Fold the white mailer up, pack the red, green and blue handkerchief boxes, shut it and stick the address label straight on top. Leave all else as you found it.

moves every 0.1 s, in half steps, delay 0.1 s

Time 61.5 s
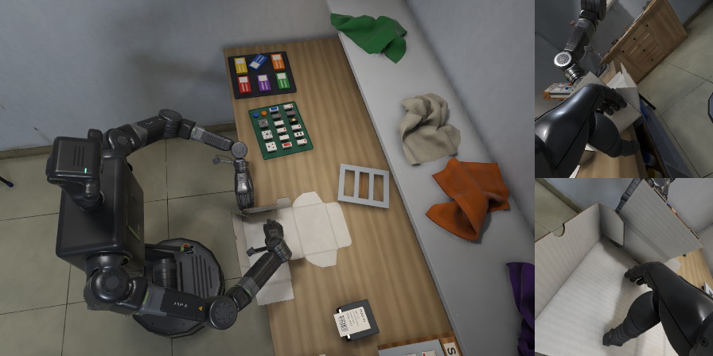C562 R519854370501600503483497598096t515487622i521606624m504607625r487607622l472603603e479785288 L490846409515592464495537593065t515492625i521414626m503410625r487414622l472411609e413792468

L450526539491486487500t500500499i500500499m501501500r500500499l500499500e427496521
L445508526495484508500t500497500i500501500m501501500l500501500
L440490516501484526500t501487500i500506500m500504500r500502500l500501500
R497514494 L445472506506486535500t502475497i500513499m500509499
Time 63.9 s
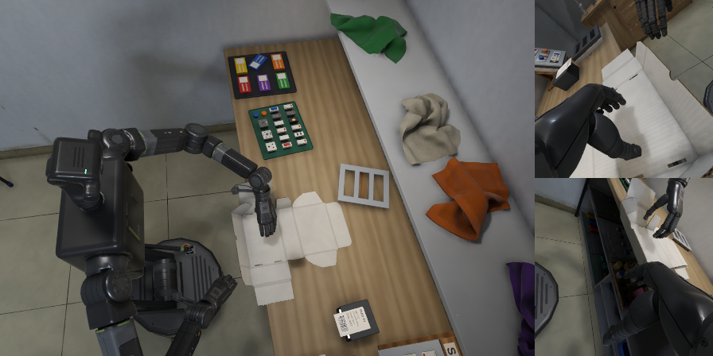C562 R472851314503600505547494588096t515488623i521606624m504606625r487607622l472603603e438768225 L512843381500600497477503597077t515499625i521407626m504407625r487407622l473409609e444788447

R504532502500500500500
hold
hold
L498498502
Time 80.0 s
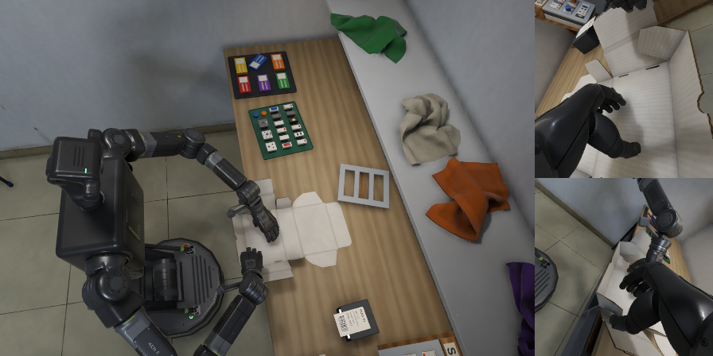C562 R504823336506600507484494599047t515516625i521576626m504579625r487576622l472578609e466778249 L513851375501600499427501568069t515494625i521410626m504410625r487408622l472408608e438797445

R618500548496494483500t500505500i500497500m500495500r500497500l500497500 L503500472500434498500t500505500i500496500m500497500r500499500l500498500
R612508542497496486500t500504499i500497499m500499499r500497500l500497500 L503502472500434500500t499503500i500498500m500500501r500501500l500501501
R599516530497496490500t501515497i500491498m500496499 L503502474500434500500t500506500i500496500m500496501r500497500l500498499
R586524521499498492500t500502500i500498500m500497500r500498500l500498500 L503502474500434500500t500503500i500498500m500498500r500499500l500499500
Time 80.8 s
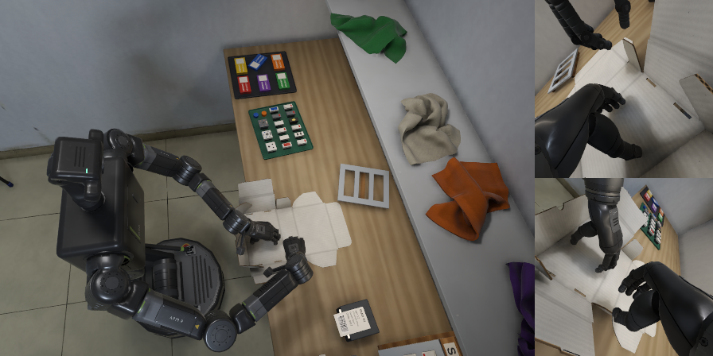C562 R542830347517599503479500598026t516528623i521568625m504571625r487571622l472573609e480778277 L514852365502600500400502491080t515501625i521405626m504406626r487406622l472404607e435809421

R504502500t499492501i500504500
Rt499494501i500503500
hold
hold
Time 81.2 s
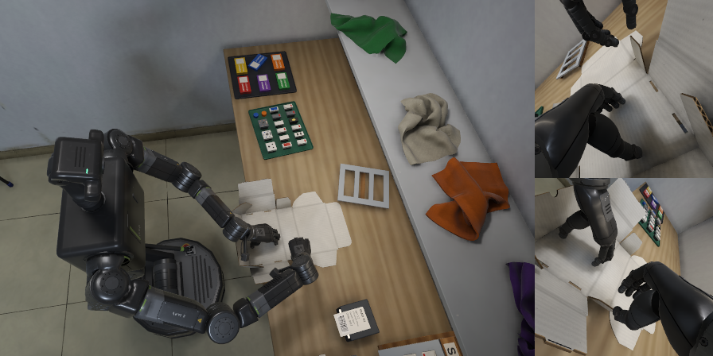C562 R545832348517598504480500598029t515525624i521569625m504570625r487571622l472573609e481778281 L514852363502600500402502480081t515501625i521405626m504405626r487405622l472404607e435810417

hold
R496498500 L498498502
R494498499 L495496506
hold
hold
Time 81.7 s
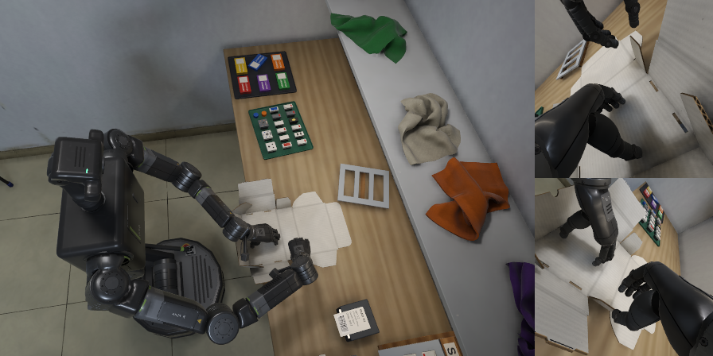C562 R545832347517598504480500598031t515524625i521569625m504570625r487571622l472573609e481778280 L514852364502600500402502480081t515501625i521405626m504405626r487405622l472404607e435810417

hold
R500516500497500506500t500502499i500499500r500498500l500498500 L500506500
R502532498497500510500t501506499i500498500r500495500l500495500 L500510498
R502544498497500514500t502517496i500493498m500497499 L500514498
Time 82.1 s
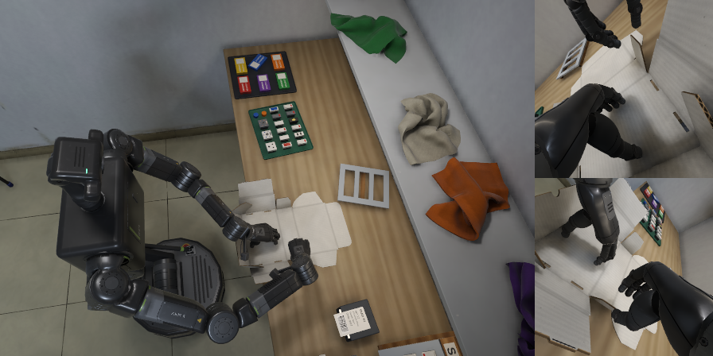C562 R545834347515599503480500598030t515525624i521569625m504570625r487570622l472572609e481778281 L514852364502600500402502480081t515501625i521405626m504405626r487405622l472404607e435810417

R502540498499500512500t500504500i500496500m500496500r500496500l500496500 L500512498
R502532500t500500501i500497501r500497500l500497500 L498518500
R500524500i500499501m500497501 L496522500t501493501i500503500m500501500
R500514502t500501500m500500501 Lt502486501i500506500m501503500
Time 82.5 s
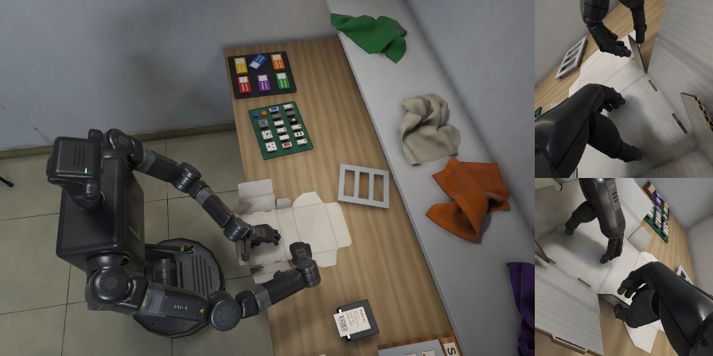C562 R545841347509600502480500598019t515531624i521564626m504566625r487565622l472567609e482779289 L515853363502600500402502480083t513504624i521405626m503406625r487405622l472404607e435810416

Rt501511497i500494498m500497499 Lt502484501i500507500
Rt500501500i500499500m500499500 L494522501502500500500t502485501
Rt499497501i500501500m500498500 Lt503488501i500500501m501502500
Lt503491501i500498500
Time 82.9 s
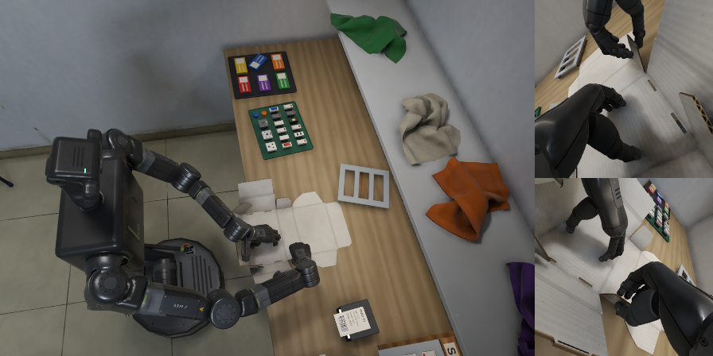C562 R545843347509600502480500598012t516535623i521561625m504564625r487564622l472566609e482779291 L515853363501600500402501480079t513502624i521411626m503406625r487405622l472404607e435810416

L496522504t503493501m500501501
Lt503495501i501497500
R504500498t500499500 Lt503496501m500499501
Lt503496501
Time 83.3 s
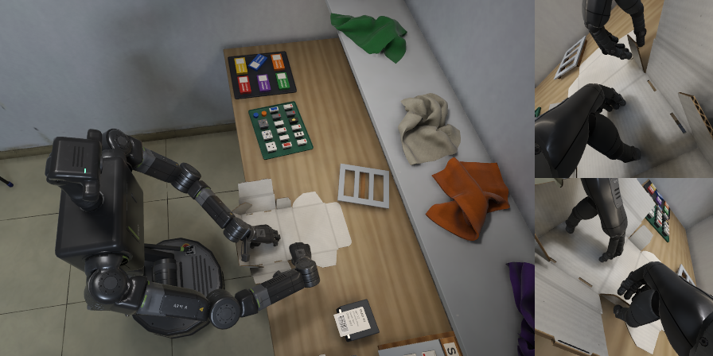C562 R546843346509600502480500598017t515531624i521563625m504563625r487564622l472566609e482779291 L515853363502600500402502480080t512503624i521408626m504408625r487405622l472404607e435810416

Lt503496501i500499500
Lt503496501
R500498502 Lt503497501
Lm500497500
Rt500505500i500496500m500495500r500494500l500495500
hold
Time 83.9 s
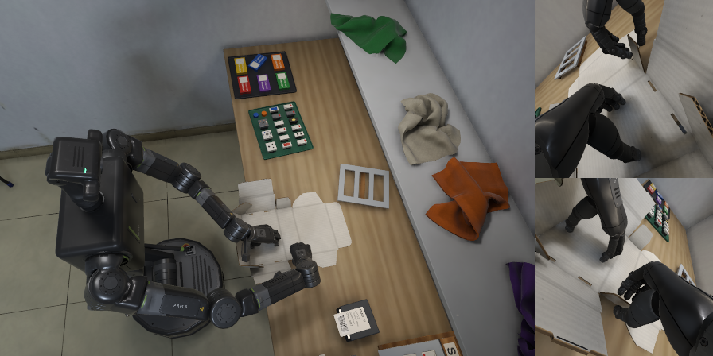C562 R546843346509600502480500598018t515530624i521563625m504563625r487564622l472566609e482779291 L515853363502600500402502480081t512503624i521407626m504409625r487405622l472404607e435810416

Rt500505500i500496500m500495500r500494500l500495500 Li500499500
Rt500505500i500496500m500495500r500494500l501495500
Rt500504500i500496500m500495500r500494500l501495500
Rt500505500i500496500m500495500r500494500l500495500 Lt503496501
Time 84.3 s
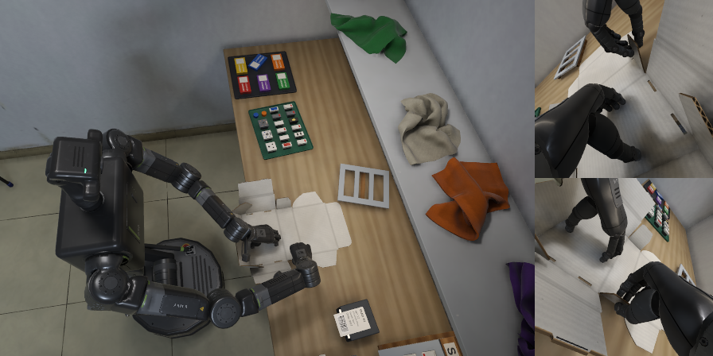C562 R546843346509600502480500598005t515537624i521558625m504556625r487555622l472559609e482779291 L515853363501600500402501480081t512503624i521407626m504409625r487405622l472404607e435810416

Rt500505500i500496500m500495500l500495500 Lt503495501i500500499
Rt500500499i500496500m500500499r500499499
Rt500502499m500499499r500498499l500497500 Li500501500
Rt501516495i499495498m500496498r501497499l500497500
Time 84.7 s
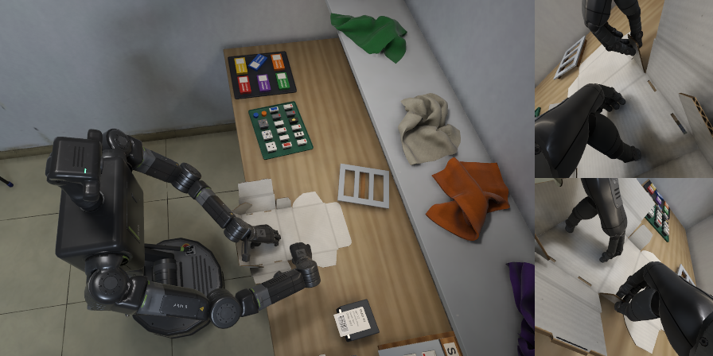C562 R546843346509600502480500598002t515537625i521553626m504554625r487552622l472553609e482779291 L515853363501600500402501480080t512503624i521407625m504408624r487405622l472404607e435810416

Rt503528489i499490495m500492497r501497499 Lt503496500i500499500
Rt504535483i499485493m500490496r501495498
Ri499485493m501490495
Rt504532484r501494497l500499500 Lt503497501
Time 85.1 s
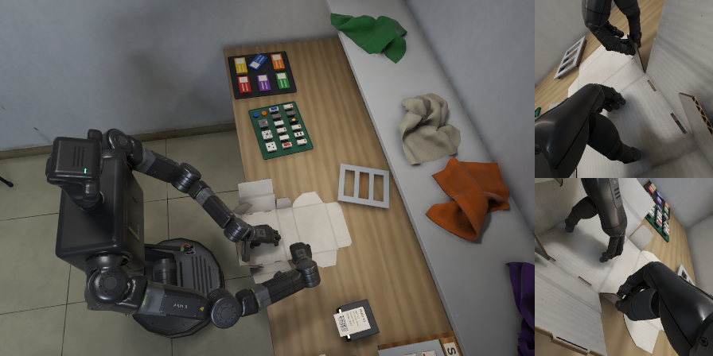C562 R546843347509600502479500598000t515540625i522553625m503553626r487552622l472551609e482779291 L515853363501600500402501480081t512503624i521406625m504408624r487405622l472404607e435810416

hold
Rm500490495
hold
hold
R500500500498502500500
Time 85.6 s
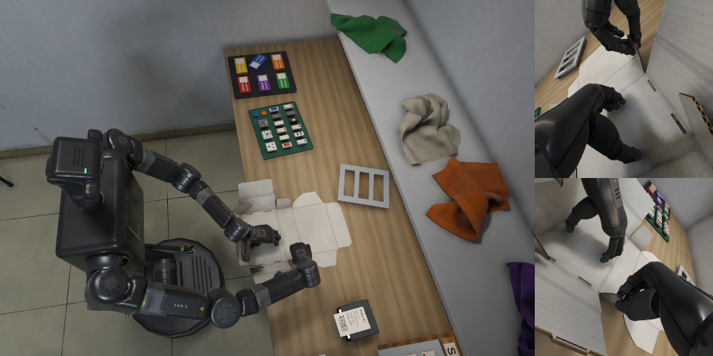C562 R546843347509600502479500598000t515540624i521553625m503553625r488552622l472550609e482779291 L515853363501600500402501480081t512503624i521406625m504408624r487405622l472404607e435810416

R498498500501502494500
R488496501504502480500
R480494500507500471500e471526413
R474492499509500467500
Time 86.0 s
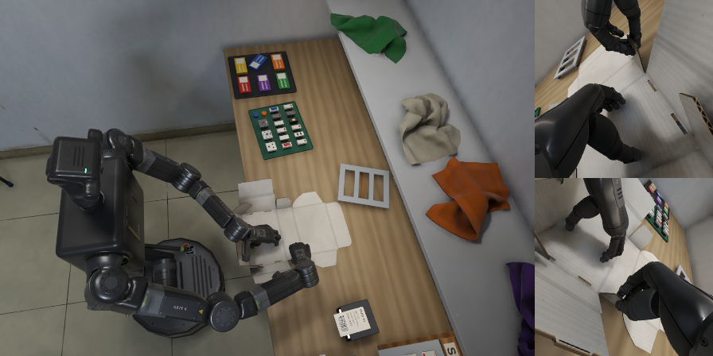C562 R545842347517598503480500598000t515540624i521553625m503553625r488552622l472550609e479782282 L515853363501600500402501480081t512504624i521406625m504409624r487405622l472404607e435810416

R472494501512500465500
R472494503512500465500m502489494
R472496503510500465500
R472498503509500467500
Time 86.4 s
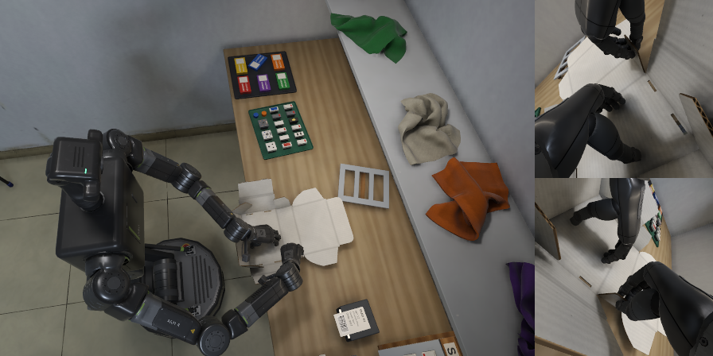C562 R541841347539591510479498598000t514541624i521553625m504553626r488552622l472550609e472787268 L515853363501600500402502480082t512504624i521406625m504409624r487405622l472404607e435810416

R470500501511498467500
R468502499511498471500
R466506497509498475500
R466508497504498482500
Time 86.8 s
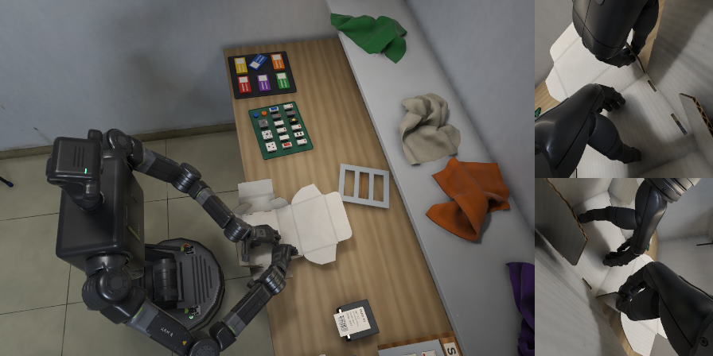C562 R537841347556582515478497597000t514541624i521553625m504553626r487553622l472550609e466790261 L515853363502600500402502480082t512504624i521406625m504409624r487405622l472404607e435810416

R468510497
R468512497500498498500
R468516497498498502500
R468520497498498502500
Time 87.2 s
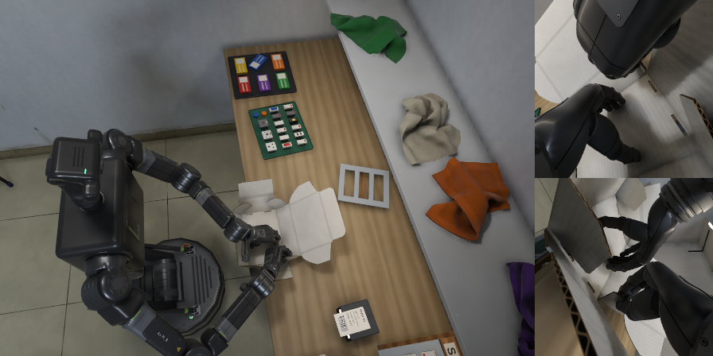C562 R533841346563576518476497597000t514540624i521553625m504553625r488552622l472550609e461791257 L515853363501600500402501480082t512504624i521406625m504409624r487405622l472404607e435810416

R470524497498498504500t507532484r501495498
R472526497498498504500 L493518505t503496501
R476528496496500504500 L493504507t503495501i500501500m500500501r500504500l500503501
R478528496 L491484509t503487502i500506501m500503501e499498514
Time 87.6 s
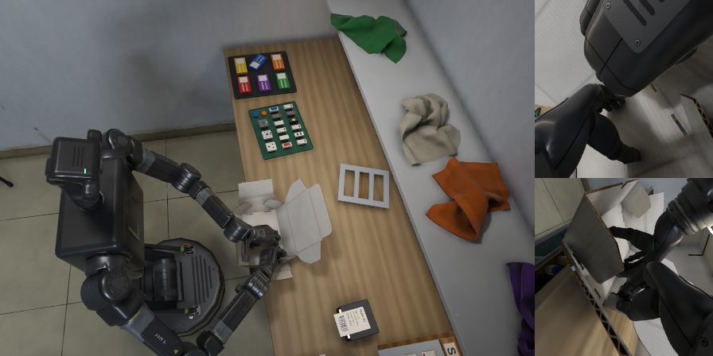C562 R528843345564575518475498597000t513540624i521552625m504552625r488552621l472550609e459792255 L515853363501600500402501480082t512504624i521406625m504409624r487405622l472404607e435810416

R482526496 L489456513501500494500t503473501i500514501m499509500r500507500l500505502e500496522
L484426516501500492500t503460496i499521500m500513499e501494530
Rt509532484 L474420521501500490500t502470495i499517499m500511499r500507500l499504500
R496516500497500506500 L465428523503500490500t499512499i500497499m500500501
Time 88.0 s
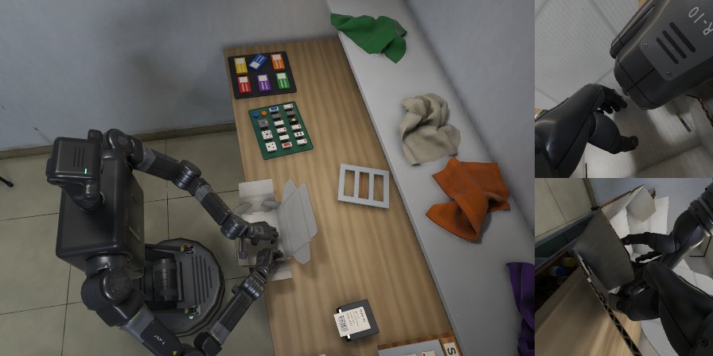C562 R526845345564575517475499597000t512540624i521552625m504552624r488552621l472550609e457793254 L513846365504600501402504480045t516478625i521420626m504416625r487412622l473411609e435809420

L456444522503500488500t499522502i501493500m500499501r500506500l500505500
L448460519503500486500t499520502
L438482516504500484500t500504500i500501500m500503500r500504500l500504500
Rt510532484m500491496 L432500513504500482500
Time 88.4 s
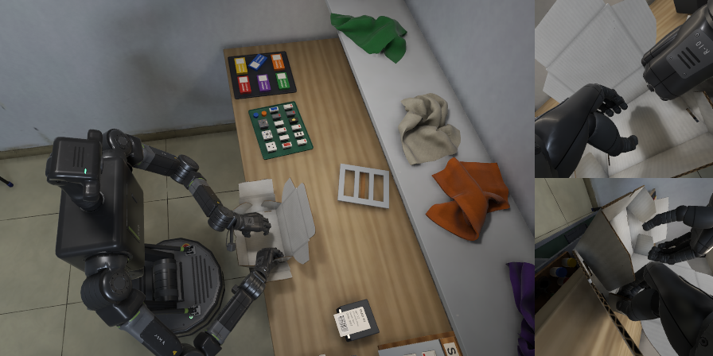C562 R526846345564575517475499597000t513540624i521552625m504552624r488552621l472550609e458793254 L505834369512599503403513480051t515486624i521419626m504419625r487418622l473416609e431810426

L426510513504500482500t500497500i500504500m500504500r500504500l500504500e444518536
L424514512504500480500t500492500i500504500m500501500e440516536
L422516512504500480500t500498500i500502500m500502500e438514534
L423516510504500480500t500496500i500503500m500502500r500503500l500503500e435512529
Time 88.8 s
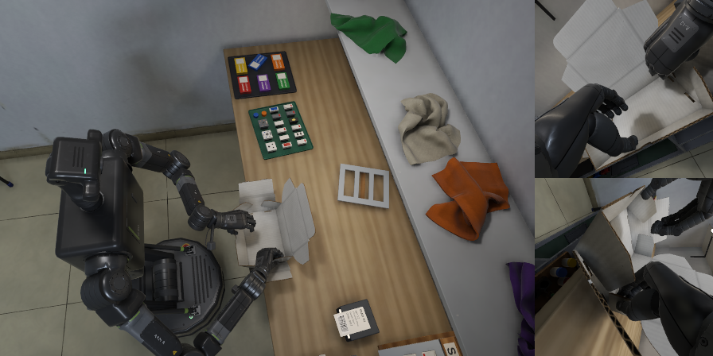C562 R526846345564575517475499597000t513540624i521553625m503552624r488552621l472550609e458793254 L490835372527596505406527481043t515481624i521423626m504423625r487422622l473421609e417815435

Rt511532484 L439512508504500484500t501484497i500510498m500506499e449508523
L467506505t500499500i500502500m500501500
Lm500501500
hold
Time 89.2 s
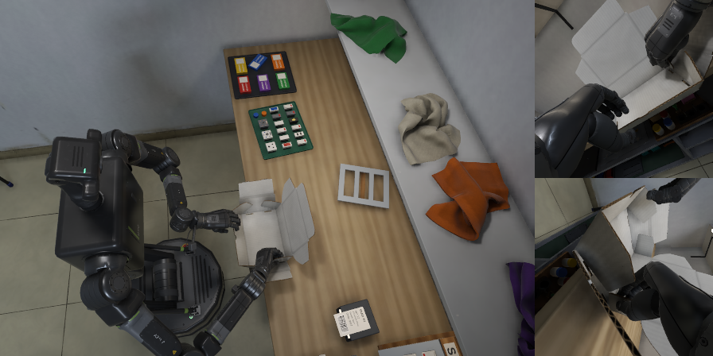C562 R525846345564575517475499597000t513540624i521553625m503552624r488552621l472550609e458793254 L480837373535593507409536481029t516472623i521430625m504427625r487425622l473423609e410816438

hold
Lt500502500
hold
L502500500
Rt512533483r500496498 L504502500
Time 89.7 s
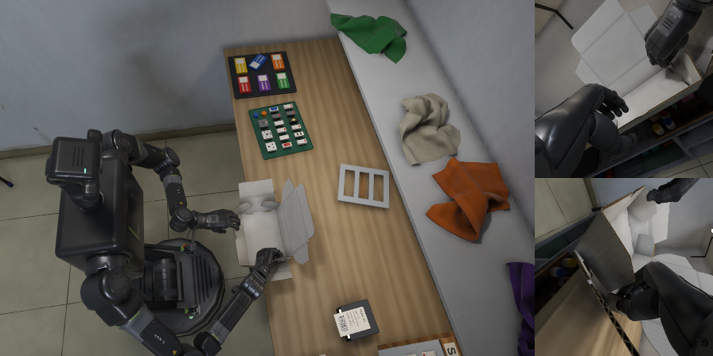C562 R525846345564575517475499597000t513540624i521553625m503552624r488552621l472550609e458793254 L480837373535593507408536481040t515481624i521426626m504426625r487425622l473423609e410816438

hold
hold
hold
L510514503t500497500i500503500m500502500r500503500l500502500
L519530506500502500500t500495500m500501500r500507500l500506500
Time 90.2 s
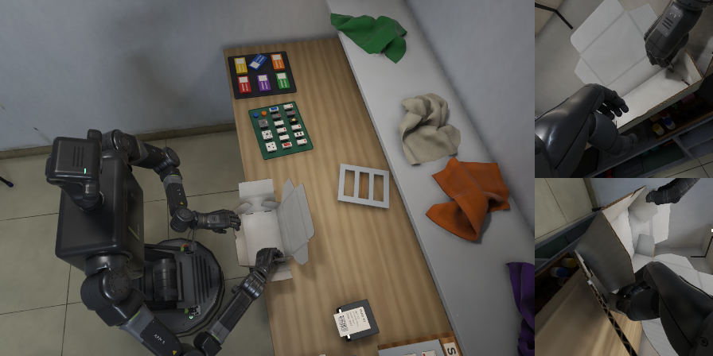C562 R525846345564575517475499597000t514540624i521553625m503552624r487551621l472550609e458793254 L480838373535593507408536481040t515481624i521426626m504426625r487425622l473423609e411816438

L523538508t501482496i500510498m500504499l500506500
L523536506500502500500t500497500i500504500m500504500l500503500
L519530506t500499500i500504500m500506500r500506500l500505500
L516522504t499503502i500502501m500503501l500505500
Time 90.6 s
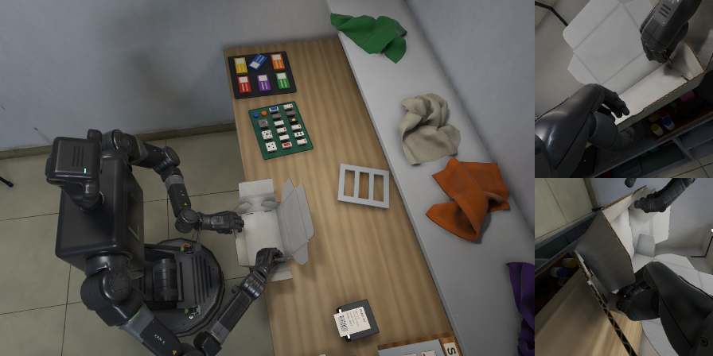C562 R525846345564575517475499597000t514540624i521553625m503552624r487551621l472550609e458793254 L484844374535593507408536483022t516469622i521434625m504430624r487432622l473429609e410816438

L510512503t500499501i500504500m500504500
Lt500497500m500504500
Lt501493498i500504499m500502499
Lt501485496i500508498m500504499
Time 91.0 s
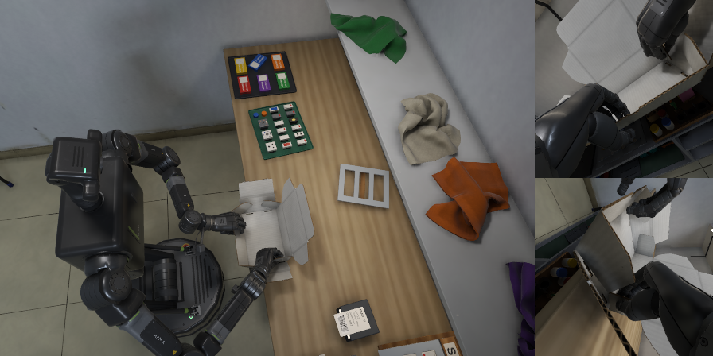C562 R525846345564575517475499597000t514540624i521553625m503552624r487551621l472550609e458793254 L486847375535593507408536483021t515471624i521437625m504435625r487437622l473434609e411816438

Lt499500500i500501500m499500500
Lt500496499i500502499m500502500r500505500l500506500
Lt499504502i500496501m500502501l500505500
Lt500501502m500504501r500506500l500505500
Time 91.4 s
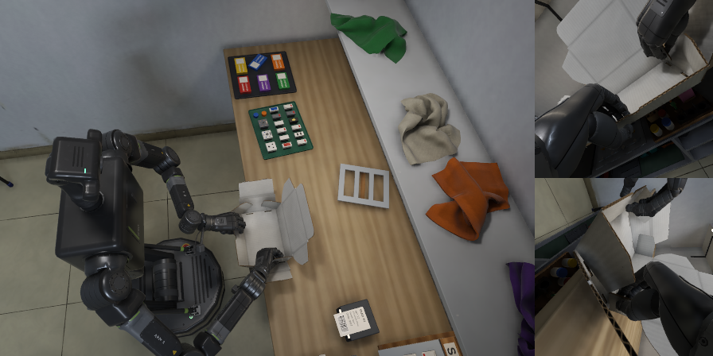C562 R525846345564575517475499597000t514540624i521553625m503552624r487551621l472550609e458793254 L486847375535593507408536483011t515465623i521440624m504437625r487438622l473435609e411816438

Lt500501502m500504501r500506500l500505500
Lt500498501m500505500r500506500l500505500
Lt500495500i500499500m500506500r500501499l500505500
Rt513533483r500497499 Lt500495500m500506500l500505500
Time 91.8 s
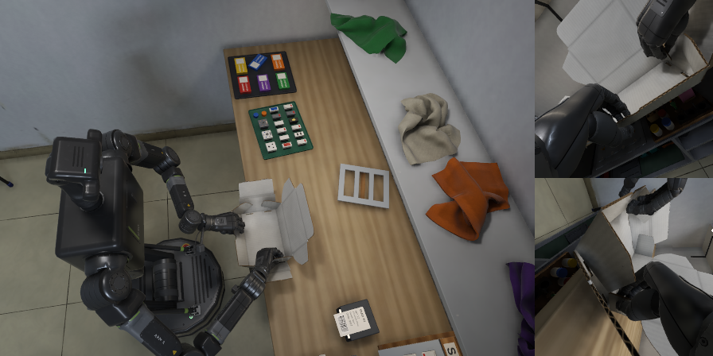C562 R525846345564575517475499597000t514540624i521553625m503552624r487552621l472550609e458793254 L486847375535593507408536483011t515465625i521437625m504442626r487444623l473442609e411816438

Lt500495500m500501500
Lt500495500m500500499
Lt501489496i500505499m500505498r500501500l500498500
Lt502479490i499511496m501510495r501502499
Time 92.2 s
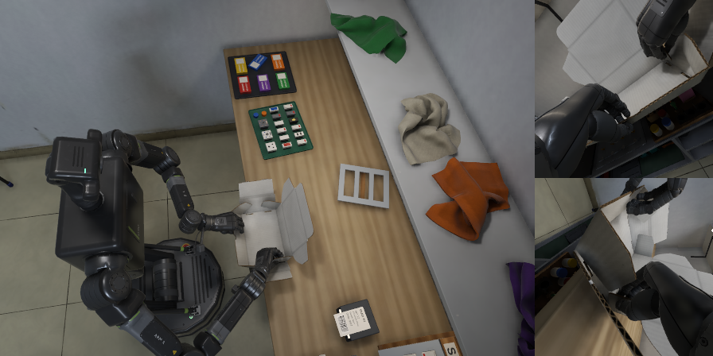C562 R525846345564575517474499597000t514540624i521553625m503552624r487552621l472550609e458793254 L486847375535593507408536483005t515460625i521437625m504443626r487444621l473447609e411816438

Lt504471484i499516494m501514493r501504498
Lt503473486r501505498
Li500509497m501515493r500504498l500501500
hold
